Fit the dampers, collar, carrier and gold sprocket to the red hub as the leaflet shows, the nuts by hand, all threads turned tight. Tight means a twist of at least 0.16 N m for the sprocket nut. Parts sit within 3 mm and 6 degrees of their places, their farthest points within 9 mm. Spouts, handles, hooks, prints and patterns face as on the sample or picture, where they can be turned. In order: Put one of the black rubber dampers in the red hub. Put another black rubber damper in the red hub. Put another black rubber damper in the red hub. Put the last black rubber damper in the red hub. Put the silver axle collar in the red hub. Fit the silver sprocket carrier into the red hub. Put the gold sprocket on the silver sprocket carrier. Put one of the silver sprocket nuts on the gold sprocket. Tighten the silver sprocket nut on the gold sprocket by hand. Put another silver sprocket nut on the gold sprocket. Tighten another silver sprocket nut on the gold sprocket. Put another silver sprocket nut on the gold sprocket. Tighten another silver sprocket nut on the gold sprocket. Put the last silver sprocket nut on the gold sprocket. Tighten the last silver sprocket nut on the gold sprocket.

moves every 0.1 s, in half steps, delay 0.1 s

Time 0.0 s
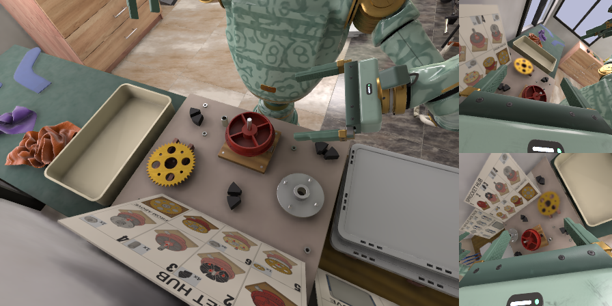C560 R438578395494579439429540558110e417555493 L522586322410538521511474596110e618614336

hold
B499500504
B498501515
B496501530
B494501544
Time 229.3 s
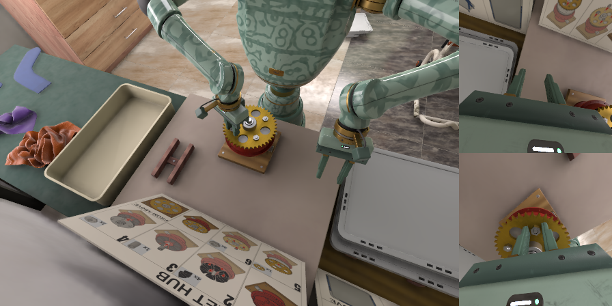C560 R487655359500600500415500552026e443576412 L551644308485590460406500534040e626582352

R500498500500384500500
R500498502500386500500
R500498502498386500500
R500500502498384500500
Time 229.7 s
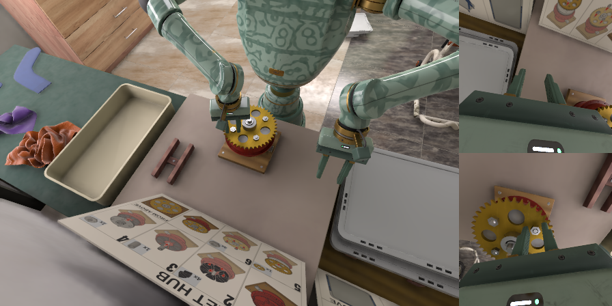C560 R486654359500600500402500480026e444575412 L551644308485590460406500534040e626582352

R500500500500384500500
R500500500500384502500
R500498500500384502500
R500498502500386500500
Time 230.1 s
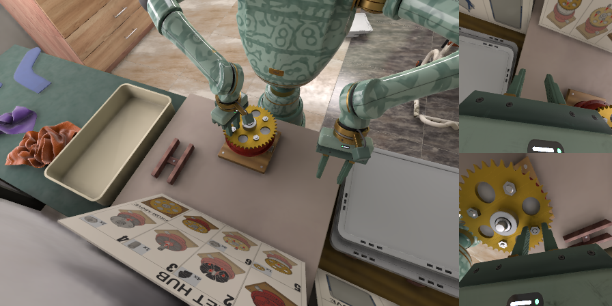C560 R486655359500600500462500407026e445573411 L551644308485590460406500534040e626582352

R500498502500386500500
R500500502500384500500
R500500500500386500500
R500500500500404500500
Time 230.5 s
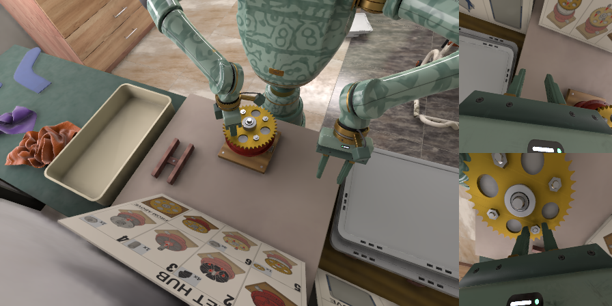C560 R486655359500600500536500407026e445573411 L551644308485590460406500534040e626582352

R500498502500426500500
R502498502500460500500
R502500502500486500500
hold
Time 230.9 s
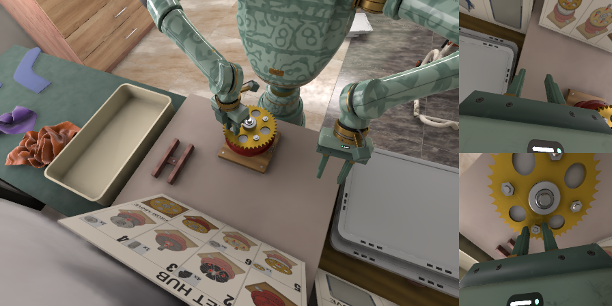C560 R486654359500600500573500432026e445572411 L551644308485590460406500534040e626582352

hold
R500498500500528500475
R500498500500560500500
R500498502500588500500
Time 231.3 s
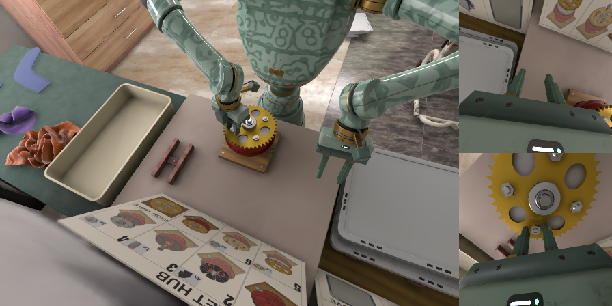C560 R486654359500600500563500422017e445573411 L551644308485590460406500534040e626582352

R500498502500606500500
R500498502500614500500
R500498500500616500500
R500498500500616500500
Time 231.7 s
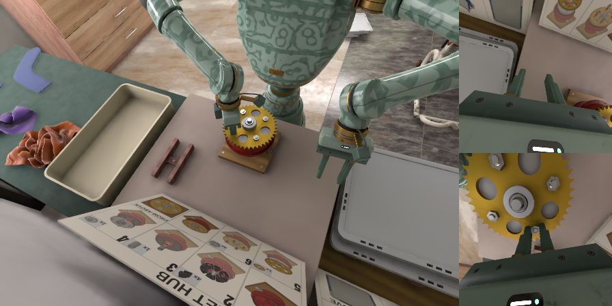C560 R486655359500600500479500402017e444574412 L551644308485590460406500534040e626582352

R500498500500616500500e500500500
R500498500500616500500
R500498500500614500500
R500498500500616500500
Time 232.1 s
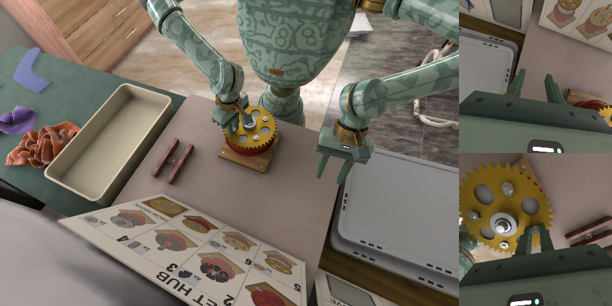C560 R486655359500600500417500444017e444574412 L551644308485590460406500534040e626582352

R500498500500616500500
R500498500500616500500
R500498500500616498500
R500498500500616498500
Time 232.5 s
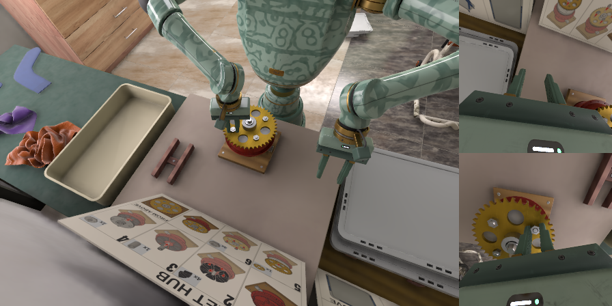C560 R487655359500600500407500537017e443576412 L551644308485590460406500534040e626582352

R500500500500616500500
R500500500500614500500
R500500500500616500500
R500500500500616500500
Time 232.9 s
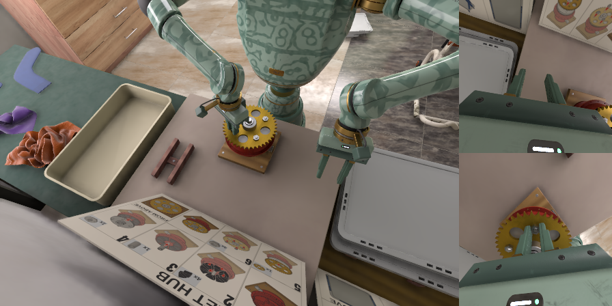C560 R487655359500600500458500591017e443578412 L551644308485590460406500534040e626582352

R500500500500612498500e498508500
R500500500500594498500
R500500500500568500510
R500500500500514500509
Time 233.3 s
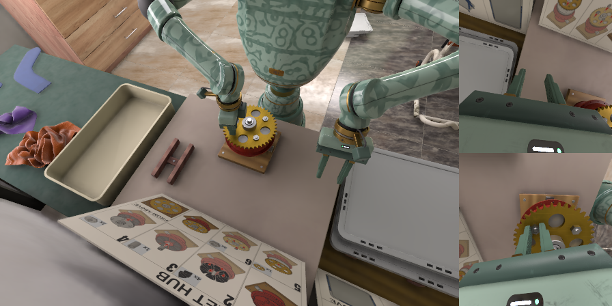C560 R487655359500600500532500595017e442580412 L551644308485590460406500534040e626582352

R500498500500456500500
R500498500500416500500
R500498500500394500500
R500498502500386500500
